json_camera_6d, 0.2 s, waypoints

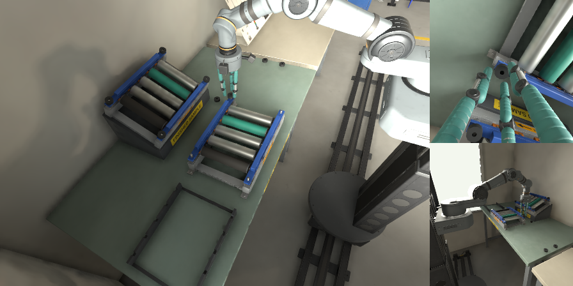R 67 -223 1018, 10 59 80, 66 57 -49, 35. Base. Camera 799, -10 -59 -80
{"arm": {"position": [0.067, -0.223, 1.018], "rotation": [0.746, -0.576, 0.333, 0.658, 0.567, -0.495], "gripper": 0.035}, "base": [0.000, 0.000, 0.000]}

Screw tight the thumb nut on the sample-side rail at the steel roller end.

{"arm": {"position": [0.068, -0.218, 1.023], "rotation": [0.751, -0.572, 0.331, 0.654, 0.570, -0.498], "gripper": 0.035}, "base": [0.000, 0.000, 0.000]}
